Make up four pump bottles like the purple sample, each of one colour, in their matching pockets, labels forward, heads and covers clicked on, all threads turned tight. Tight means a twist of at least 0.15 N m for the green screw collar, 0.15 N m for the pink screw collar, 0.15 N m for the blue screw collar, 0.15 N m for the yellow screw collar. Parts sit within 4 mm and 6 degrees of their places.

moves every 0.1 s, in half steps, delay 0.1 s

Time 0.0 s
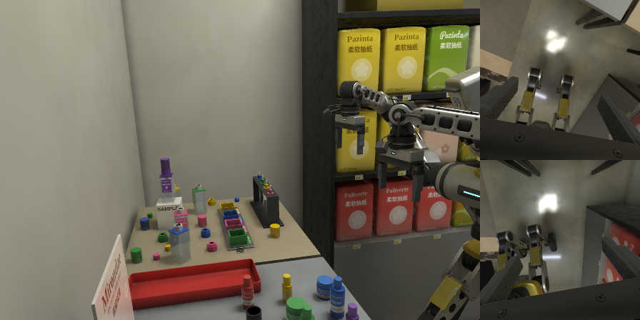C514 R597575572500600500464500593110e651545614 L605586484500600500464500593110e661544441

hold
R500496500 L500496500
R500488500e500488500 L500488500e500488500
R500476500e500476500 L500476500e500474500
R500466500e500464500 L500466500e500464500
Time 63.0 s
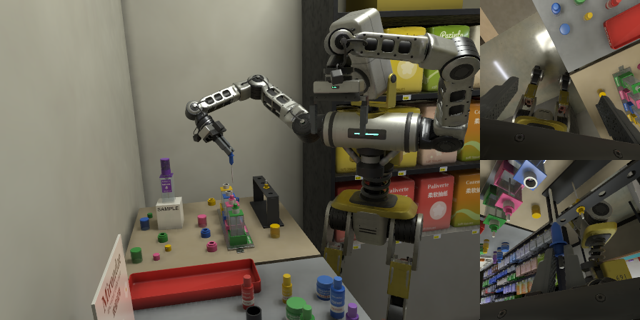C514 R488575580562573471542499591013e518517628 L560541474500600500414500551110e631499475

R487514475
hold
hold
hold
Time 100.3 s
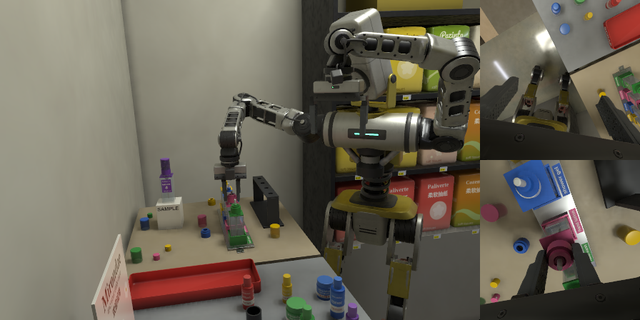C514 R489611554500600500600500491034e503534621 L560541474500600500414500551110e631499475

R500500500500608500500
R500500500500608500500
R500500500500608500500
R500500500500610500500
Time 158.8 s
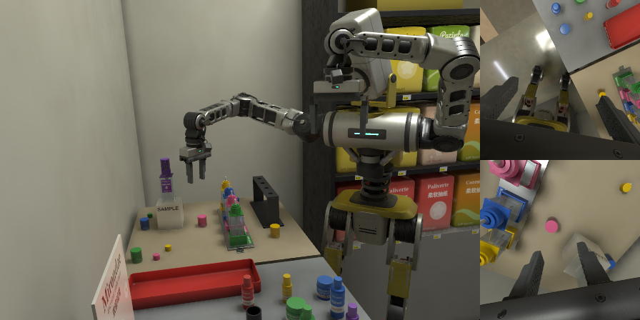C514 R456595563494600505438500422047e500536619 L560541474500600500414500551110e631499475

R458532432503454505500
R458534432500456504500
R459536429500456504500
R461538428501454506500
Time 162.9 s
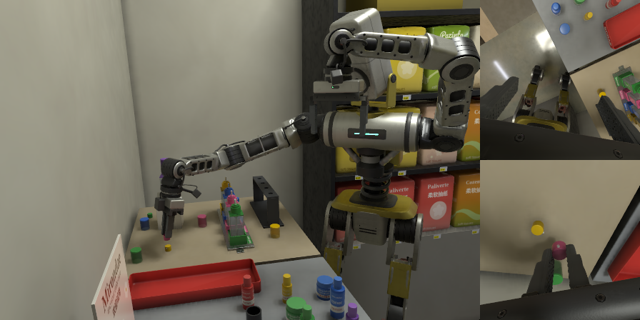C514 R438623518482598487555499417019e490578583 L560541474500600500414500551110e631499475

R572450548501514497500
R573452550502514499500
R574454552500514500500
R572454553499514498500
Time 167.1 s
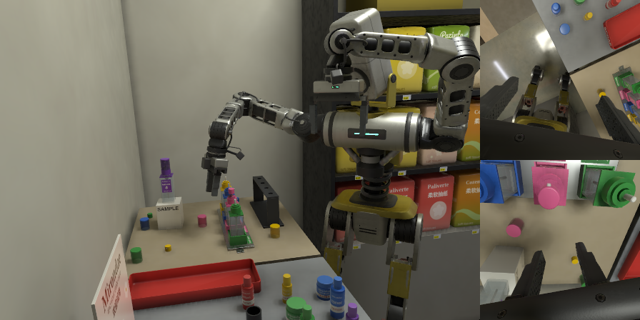C514 R469603547482598490544499410044e502532620 L560541474500600500414500551110e631499475

R423552461501474502500
R425554460499474503500
R427556459498476501500
R428558456500476500500
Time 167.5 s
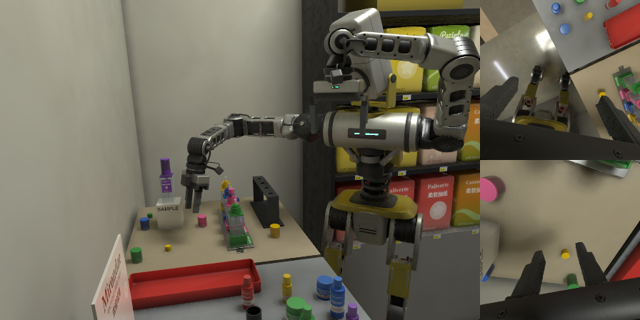C514 R452615538484598487561500421044e494553612 L560541474500600500414500551110e631499475

R432560456501474502500
R437562456499474503500
R449560463499474503500
R465552471501476502500
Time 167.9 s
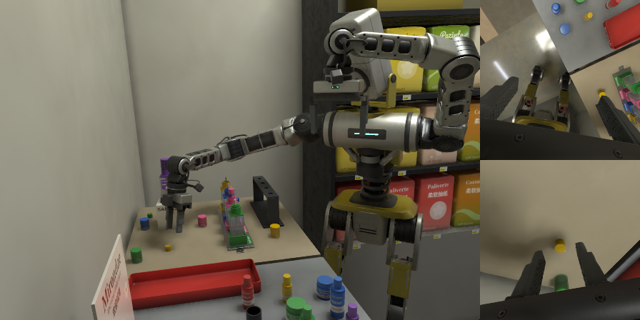C514 R438628529487598484575499434044e491574596 L560541474500600500414500551110e631499475

R480530483502486504500
hold
hold
hold
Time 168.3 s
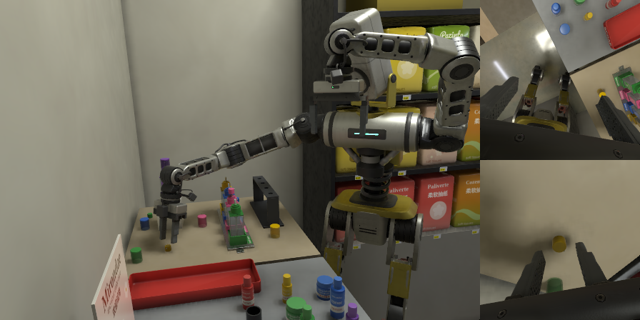C514 R435634526488598484581500441044e491579588 L560541474500600500414500551110e631499475

R497514499
R495528496497500499500
R495526496
R497516499500500500500
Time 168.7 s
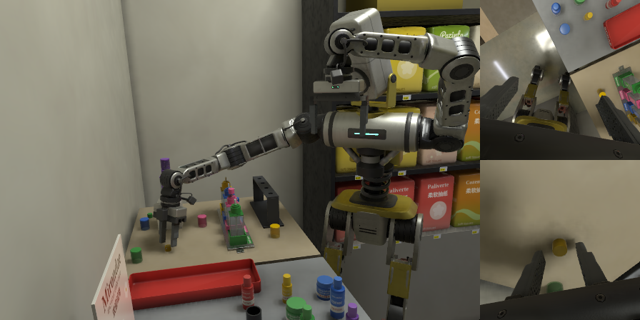C514 R434637526488598483581500441044e491580587 L560541474500600500414500551110e631499475

R499508498
hold
hold
hold
R500498500500500500465
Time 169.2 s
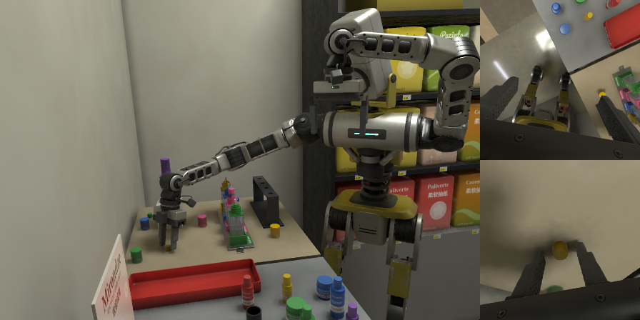C514 R434639525488598483581500441044e491581586 L560541474500600500414500551110e631499475

hold
hold
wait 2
R500498500
R502486504500494500500
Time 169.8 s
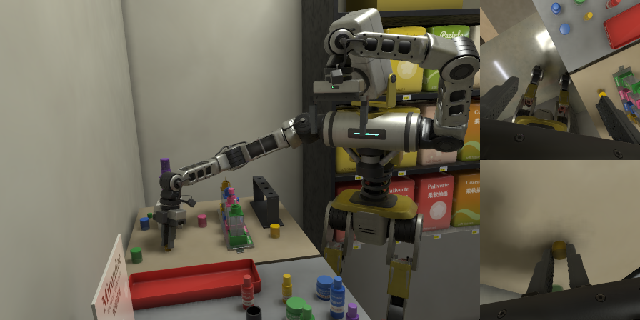C514 R434639525488598483581500441019e491581586 L560541474500600500414500551110e631499475

R506466508500482500500
R520448521500468500500
R536438540500456500500
R547438557500450500500
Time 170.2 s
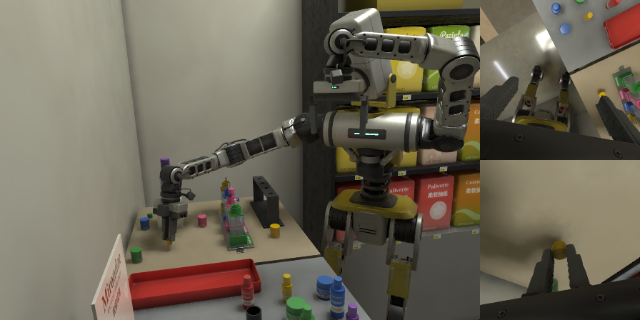C514 R436632528490598482588500453019e491577591 L560541474500600500414500551110e631499475

R555442566499448498500
R558446569499446498500
R560450568501446497500
R559454571501446497500e534364548
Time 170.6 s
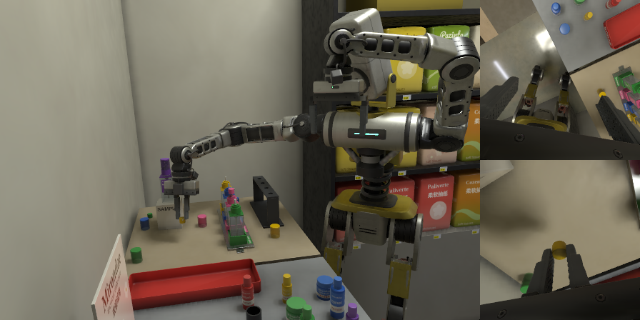C514 R447619541497598479599501490019e493558610 L560541475500600500414500551110e631499475

R558456573499446498500
R556456577499448498500
R556458577500448500500
R554460578500446500500
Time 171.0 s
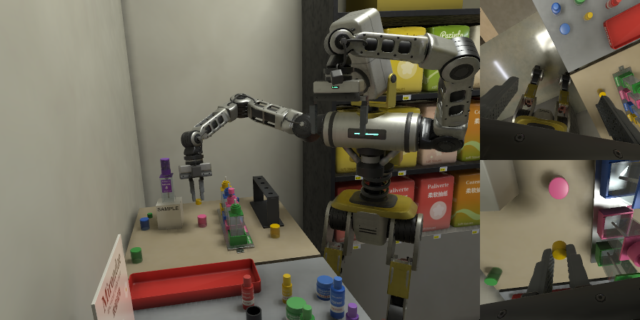C514 R460609557506598480595500530019e502532619 L560541474500600500414500551110e631499475

R553462581501446497500
R551462582501448497500
R549464583500448500500
R547468586500446500500
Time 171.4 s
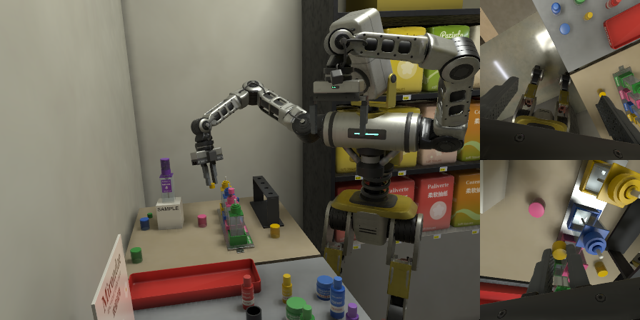C514 R472600575514598484576500565019e515521628 L560541474500600500414500551110e631499475

R543470588502446499500
R533482577502446499500
R520504560502446499500
R509512536502460499500
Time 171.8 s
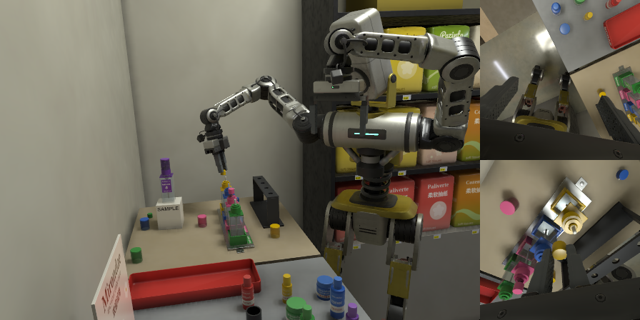C514 R481594593518598491543500590019e528518635 L560541474500600500414500551110e631499475

R501508515502482499500
R499502503
R500500500500500500500
hold
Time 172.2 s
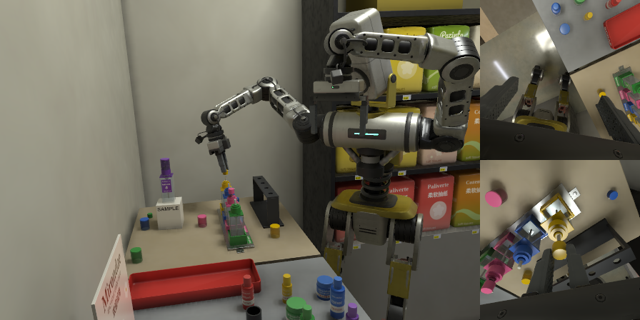C514 R482596598520598495526499597019e529519636 L560541474500600500414500551110e631499475

hold
R499508498
R499516498
R500516500
R500514500
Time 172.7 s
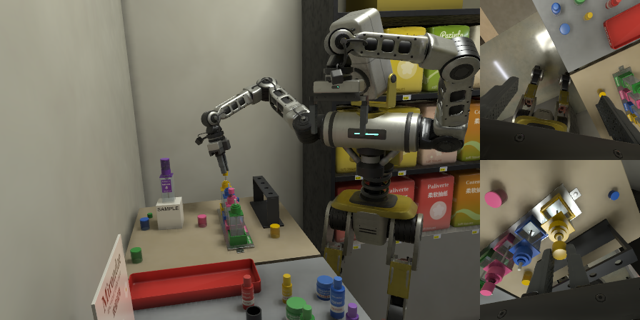C514 R482598597520598495526500597019e528520636 L560541474500600500414500551110e631499475

R500518500
R500524500
R500530500
R500534500
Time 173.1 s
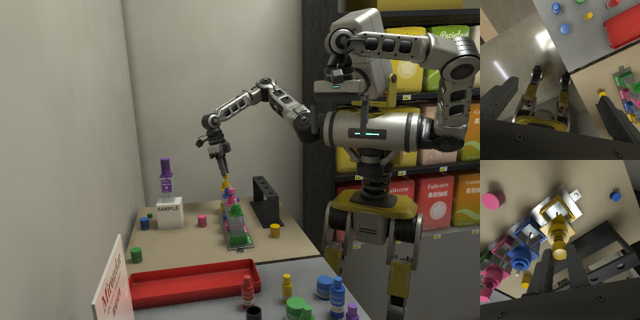C514 R482600598520598495526500597019e528520636 L561541474500600500414500551110e631499475

R500528500
hold
R500518500
R500506500
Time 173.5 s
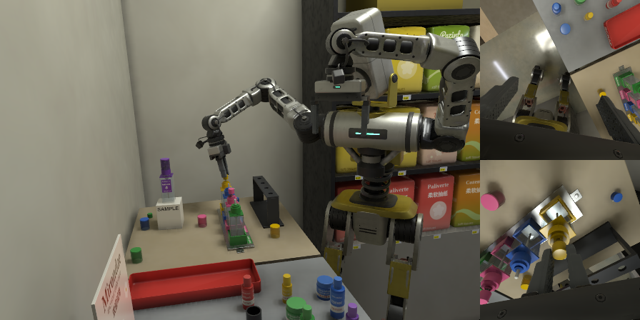C514 R482601598520598495526500597019e527521636 L561541474500600500414500551110e631499475

R500504500
hold
hold
hold
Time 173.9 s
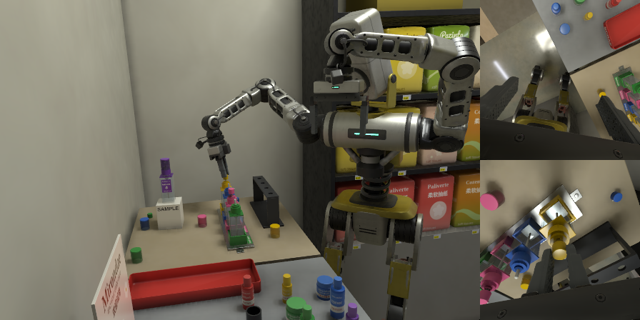C514 R482601598520598495526500597019e527521636 L560541474500600500414500551110e631499475

R500502500500500500537
R499496498
R495480496499502503500
R487464489501502506500
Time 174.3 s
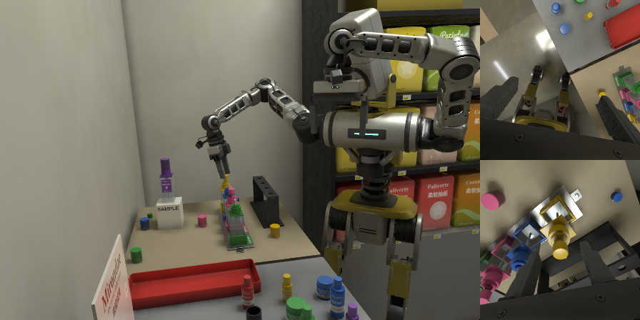C514 R482600597520598495526500597056e527521636 L560541474500600500414500551110e631499475

R469468466502504508500
R449486445503506510500
R440520436504506512500
R443548437504506512500
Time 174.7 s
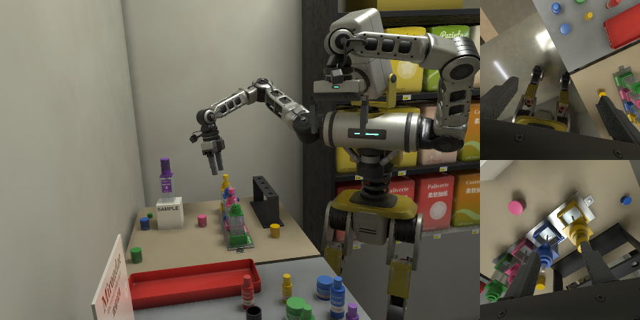C514 R474596589513599496529500596056e523520634 L560541474500600500414500551110e631499475

R448566443504506512500
R455578451504506512500
R462586457504504512500
R470590464502504512500
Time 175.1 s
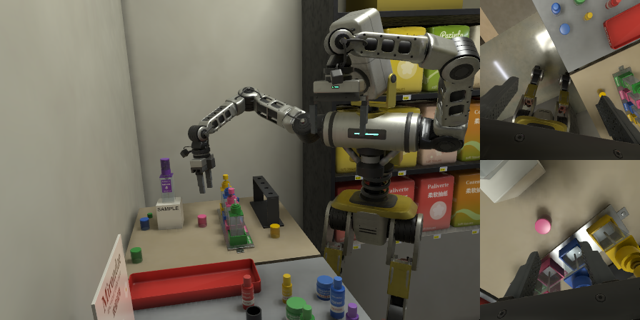C514 R463611577505600499534499594056e509528626 L560541474500600500414500551110e631499475

R477584473502504508500
R485570483500502504500
R492540493
R499512498501500502500
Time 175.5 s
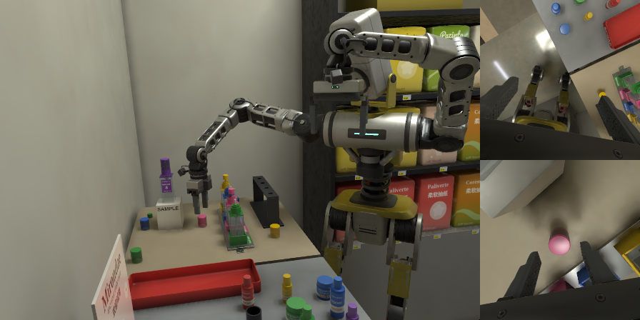C514 R458628571500600499536500593056e500538620 L560541474500600500414500551110e631499475

hold
hold
R498528501
R498554501
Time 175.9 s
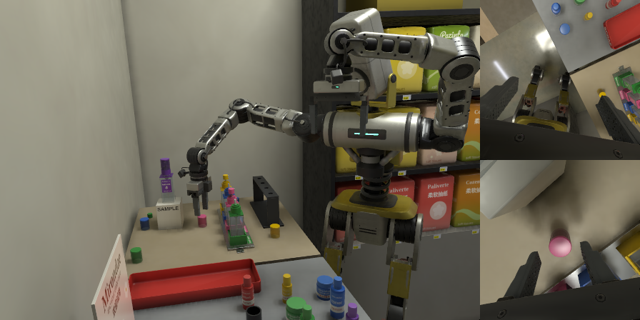C514 R458629571500600500536500593056e500539620 L560541474500600500414500551110e631499475

R500550500
R500532500
R501516502
hold
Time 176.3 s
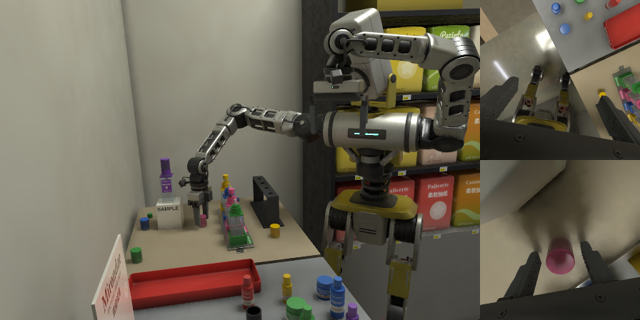C514 R458638571500600500536500593056e498544618 L560541474500600500414500551110e631499475

hold
hold
R500498500500500500468
hold
hold
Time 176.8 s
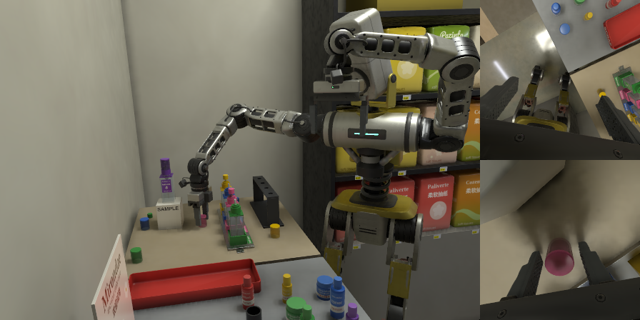C514 R458638572500600500536500593036e498544617 L560541474500600500414500551110e631499475

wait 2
R500498500
R502486499500504500500
R504466498500510500500
R508442498500516500500
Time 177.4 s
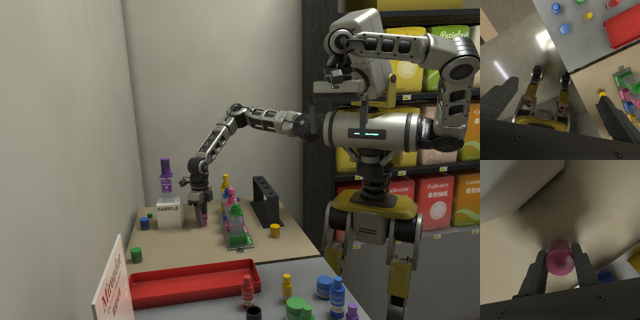C514 R458637571500600500537500593033e498543618 L560541474500600500414500551110e631499475

R517420494500526500500
R526410489500530500500e527462522
R533410485500530500500
R538414482499532498500
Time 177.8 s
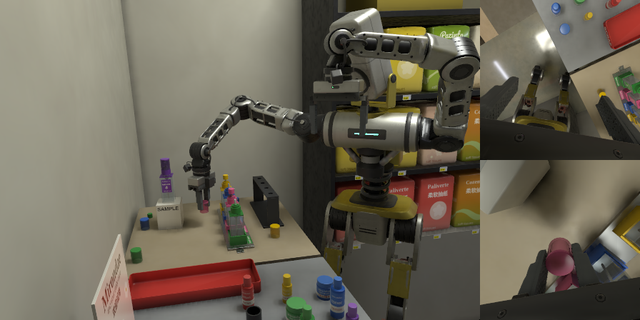C514 R462621570499600500553500585033e503535622 L560541474500600500414500551110e631499475

R543418478499532498500
R549422472499530498500
R553428468502530499500
R559438463502532499500
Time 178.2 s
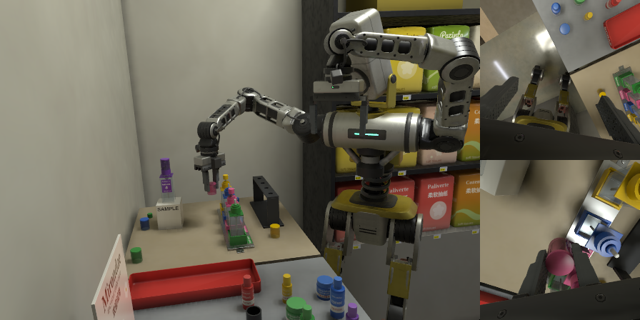C514 R472602565499600500571501570033e508528625 L560541474500600500414500551110e631499475

R566452457499532498500
R560474460499532498500
R545502470499532498500
R527516482499524498500
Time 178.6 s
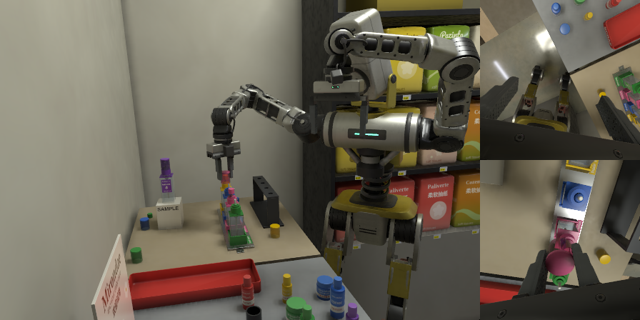C514 R485591557499600500586500551033e509525624 L560541474500600500414500551110e631499475

R510510493
R501502497500502500500
hold
hold
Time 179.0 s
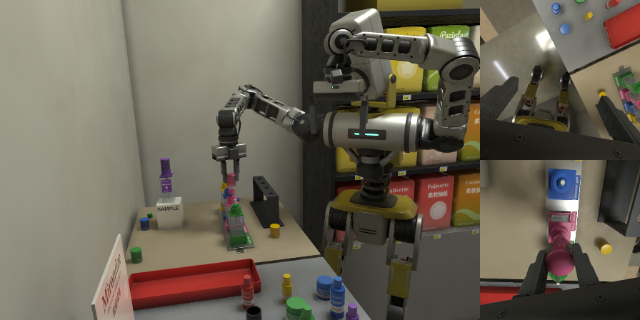C514 R489593554500600500591500541033e507526623 L560541474500600500414500551110e631499475

R497522504495500498500
R497544506489500497500
R497544504489500497500
R499534503492500497500
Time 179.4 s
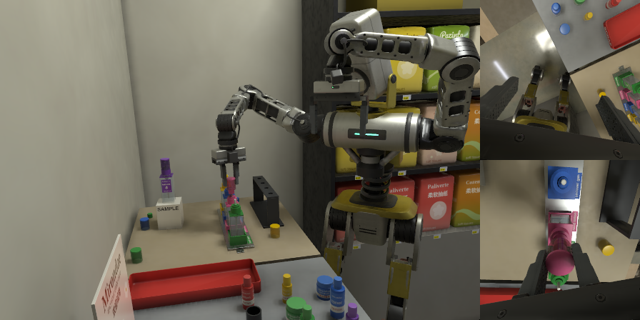C514 R488598555502600496591500541033e508526624 L560541474500600500414500551110e631499475

R500520500495500498500
R501510497
R501504493
R503502492505500502500
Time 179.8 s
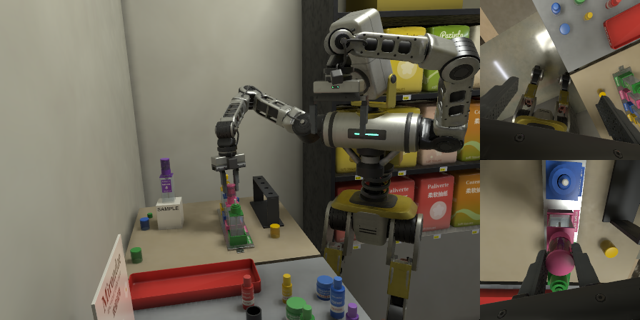C514 R488603555503600492591500541033e508527624 L560541474500600500414500551110e631499475

R503504496511500503500
R502504499514500506500
R499506503
R499510503
